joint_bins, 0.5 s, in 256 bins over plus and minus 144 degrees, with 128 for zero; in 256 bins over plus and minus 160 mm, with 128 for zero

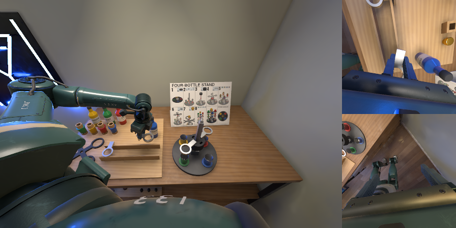R joints -6 126 38 117 -45 96 -136, 310 -278 459, 0 0 -100, 0 -100 0, 110. L joints 89 73 -107 120 -106 86 -30, 354 363 140, -5 22 -97, 98 18 -1, 21. Torso joints 437. Base. Head 30 40. Camera 103 43 595, 66 38 -64, 50 -87 0

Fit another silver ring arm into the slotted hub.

128 128 128 128 128 128 128 255 127 114 135 114 144 132 174 35 129 128 128 128 128 128
